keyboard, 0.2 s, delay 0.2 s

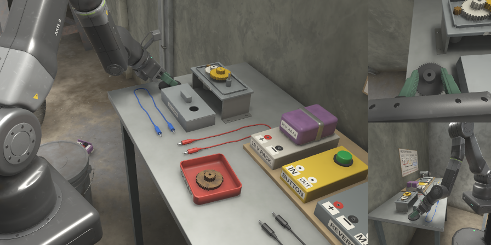R -42 566 1011, 64 70 33, 45 1 -89, 44. Base. Camera 593, 0 59 81, 100 -1 0

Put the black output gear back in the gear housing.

> x44
